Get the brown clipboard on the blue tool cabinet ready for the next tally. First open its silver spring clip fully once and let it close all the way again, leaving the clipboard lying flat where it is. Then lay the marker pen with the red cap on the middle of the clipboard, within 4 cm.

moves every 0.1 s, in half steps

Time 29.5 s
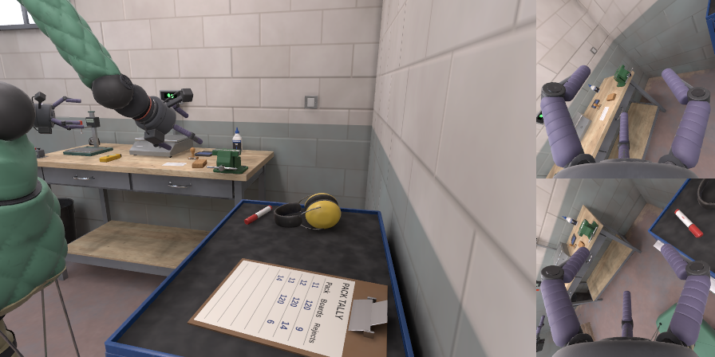C516 R446534470538550578581522446102e374434402 L330529551592507540537527411102e253449488

R500498498500500500495 L500496498
R505500493
R511502484498502500486
R527510469496506499500
R547518453491508497476
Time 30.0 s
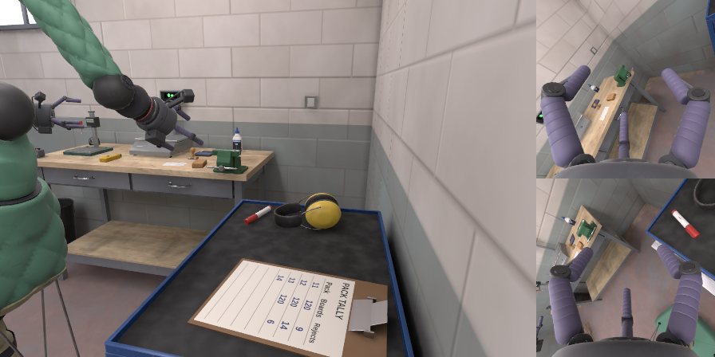C516 R448534468539551577580522445088e375433402 L330529551592507540537526411102e253449488

R566526436487512498500
R581532419486514498485
R590536409483516497500
R593540405483516497483
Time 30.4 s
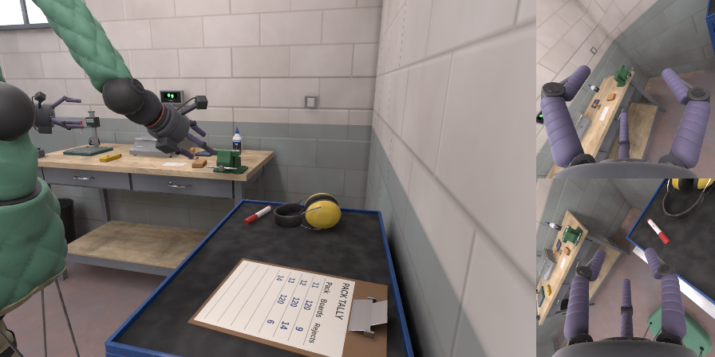C516 R460540456545556570576516438064e383434406 L330529552592507540537526411102e253449488

R593540405481518497500 L499498496
R593540403481518497482
R593540403481518495500
R593540403481518495482
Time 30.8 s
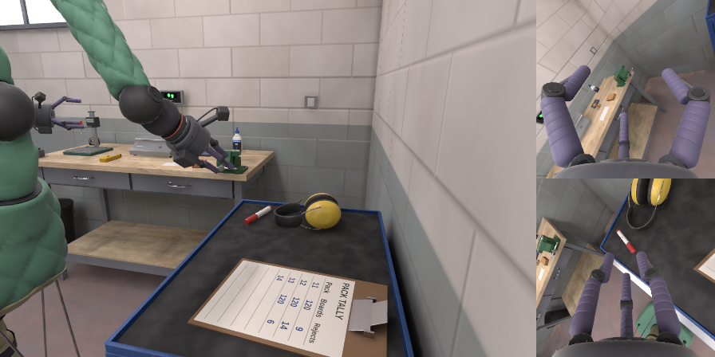C516 R476547440552561559570508429038e395438406 L330529551592507540537526411102e253449488

R593538405481518495500
R593538405481518497483
R593538405481518497500
R595538404481518497488
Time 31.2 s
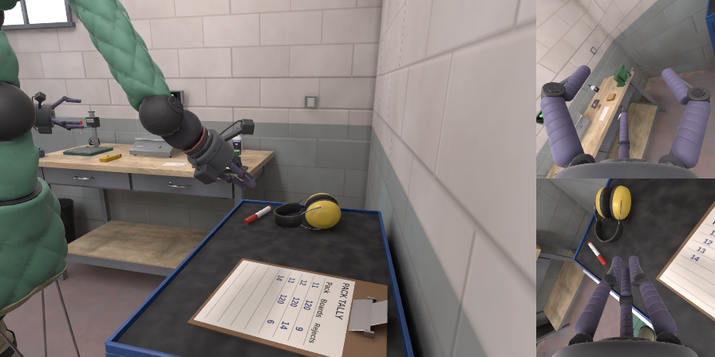C516 R492554425558566547563499423014e406443404 L330529551592507540537526411102e253449488

R595538404483518495500
R593538405483518495493
R591538403481520495500
R591536405481518495500
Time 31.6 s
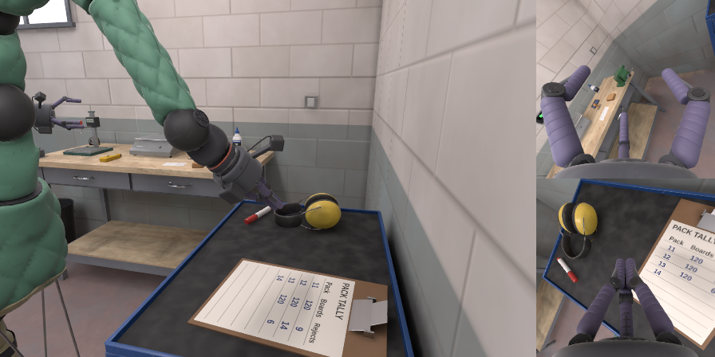C516 R508561409564569535556490417002e417450401 L331529551592507540537527411102e253449488

R591536405481518495500
R593536405481518495500
R593536405481518497500
R593536405481518497500
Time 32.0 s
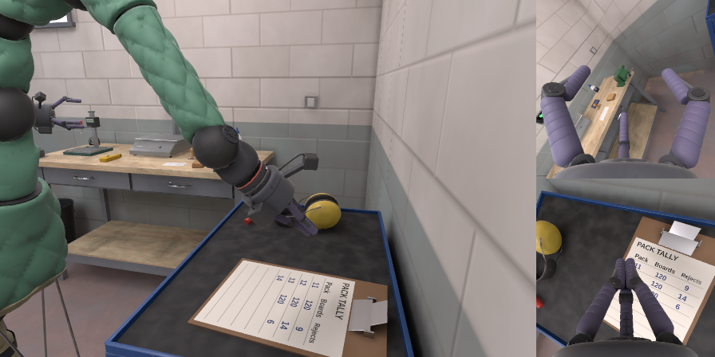C516 R524568393568571521547480414002e427459397 L331529551592507540537527411102e253449488

R591536405483518495500
R591536405483518495500
R586532410483518495500
R577528419483516497500
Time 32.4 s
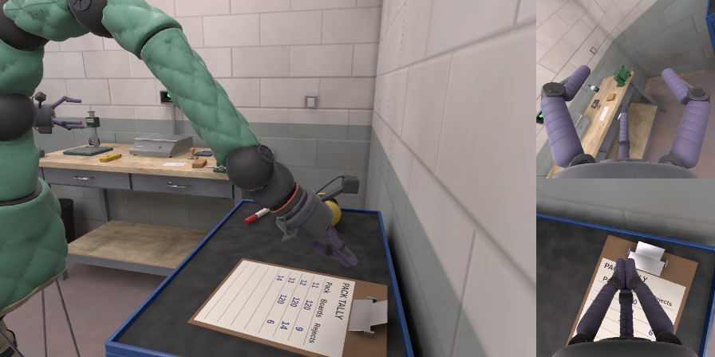C516 R540575377570571507538471412002e438471392 L331529551592507540537527411102e253449488

R560520437487512496500
R543512456491510495500
R526506473
hold
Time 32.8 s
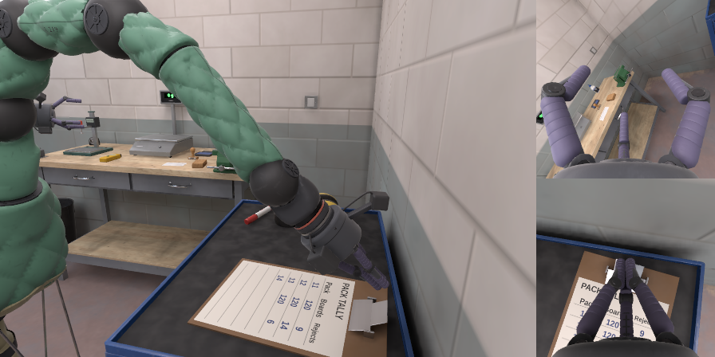C516 R549579368572570498532465412002e443478390 L331529551592507540537527411102e253449488

R501498496498502500500
hold
hold
hold
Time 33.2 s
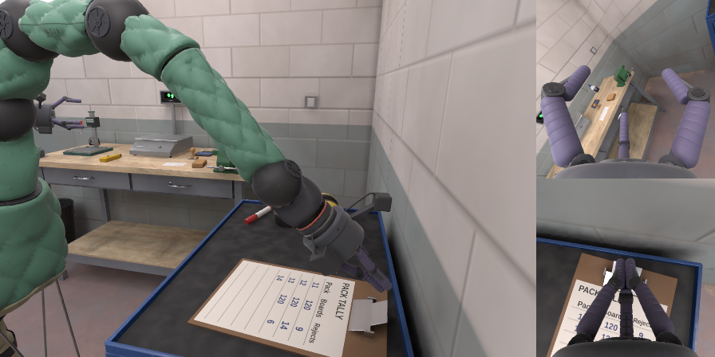C516 R549579367571570497532464412002e443479390 L331529551592507540537527411102e253449488

R498496498
hold
R500502498
R502512498
R506526497
R508538497
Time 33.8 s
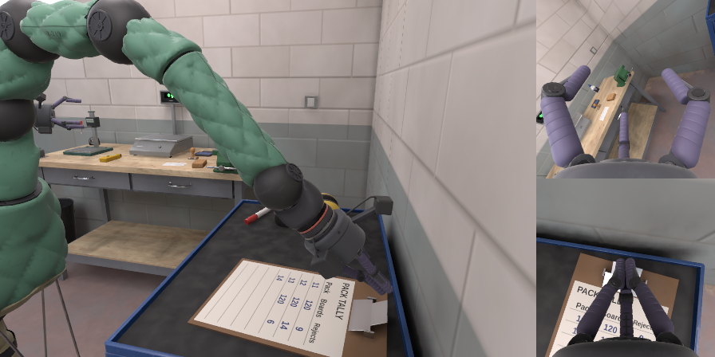C516 R550581367571570497532464412002e444480390 L331529551592507540537527411102e253449488

R508544497
R506542497
R502538498
R500534498
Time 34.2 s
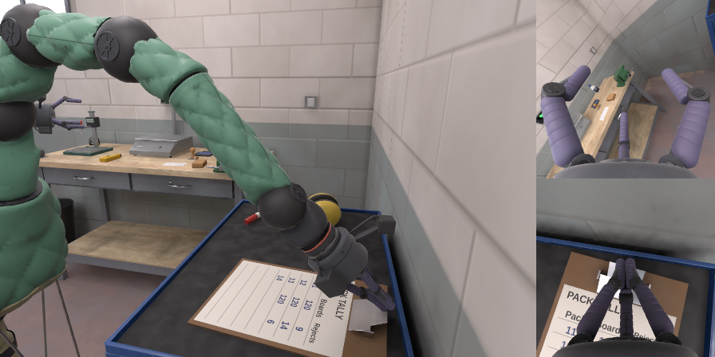C516 R551588367571570497532464412002e446487389 L331529551592507540537527411102e253449488

R498538498
R498550498
R496552501
R494550501
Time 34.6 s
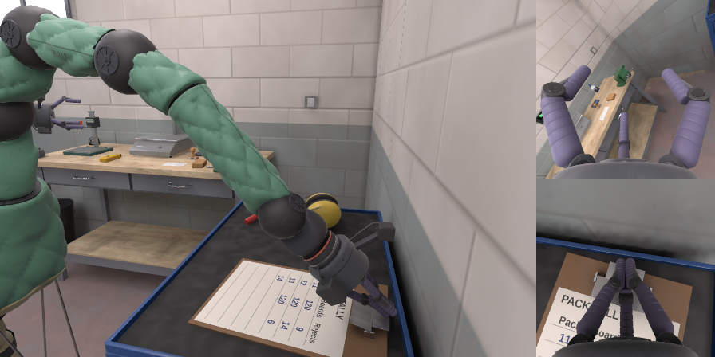C516 R552591367573568497531463412002e446492389 L330529551592507540537526411102e253449488

R492548501
hold
hold
hold
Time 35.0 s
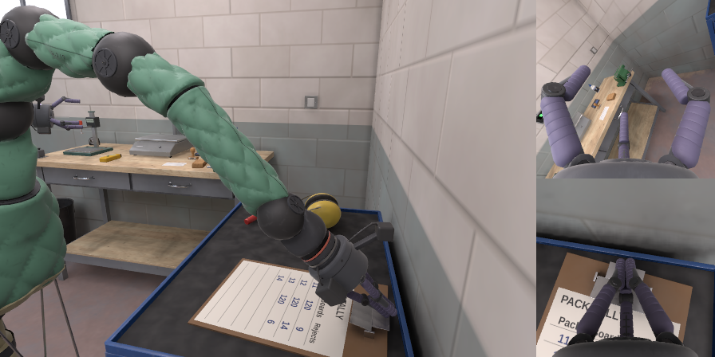C516 R552591367574568497531463412002e446493389 L329529552592507540537526411102e253449488

R492544501
R492538501
R492528501
R490516502
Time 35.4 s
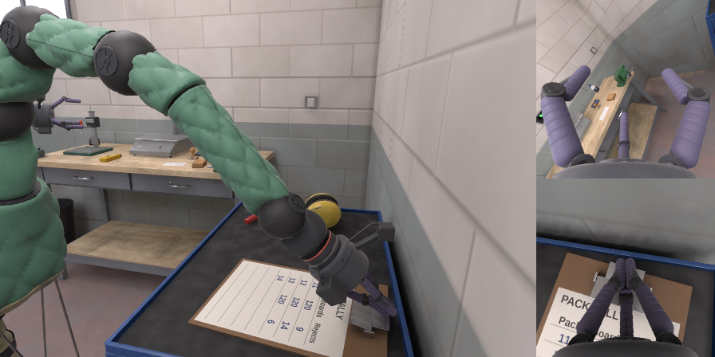C516 R552591367573568497531463412002e446493389 L330529551592507540537526411102e253449488

R488498502
R486480502501500504510
R483462505503500504504
R479450510503498504517
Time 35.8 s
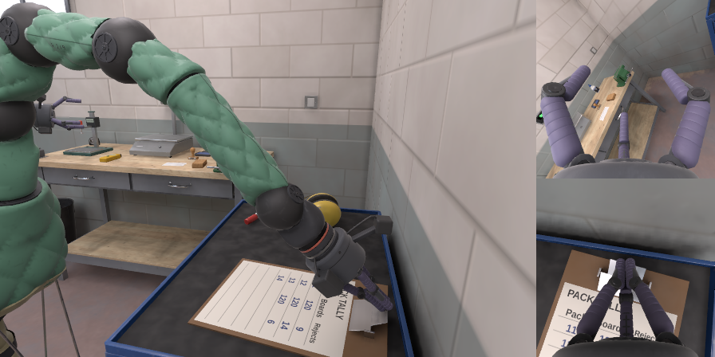C516 R550588368571570497532465412002e445487389 L331529551592507540537527411102e253449488

R477426520504498501500
R466418538507496503538
R454424565509496507500
R450432586514494508540
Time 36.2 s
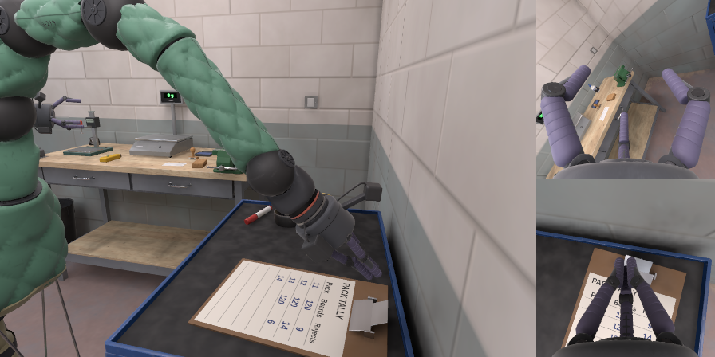C516 R545575375570571501534468411013e441474392 L330529551592507540537527411102e253449488

R447444603516492509540
R444454609518492511529
R441462616519490513500
R437470619520490513500
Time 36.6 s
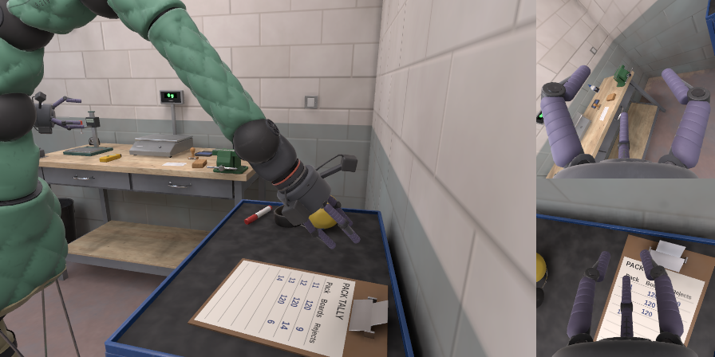C516 R536568393565575512540479411050e436461397 L331529551592507540537527411102e253449488

R436478623520490513500
R436482623520490513500
R439486624520490513500
R438492622520490513500
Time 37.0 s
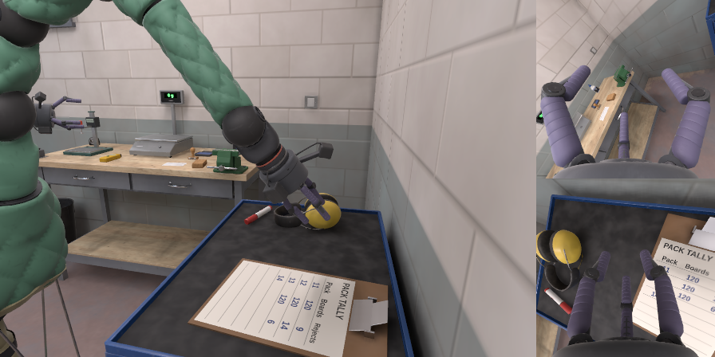C516 R526565414559577524545493411050e432453402 L331529551592507540537527411102e253449488

R438498622520490513500
R438502622520490513500
R438506622520490513500
R438510622520490511500
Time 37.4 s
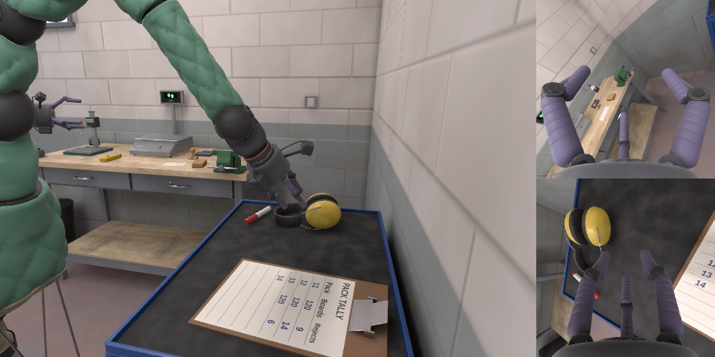C516 R516566435552578536550506414050e430450407 L331529551592507540537527411102e253449488

R438516621520490511500
R437520619520490511500
R439524618519490513500
R439532616519490513500
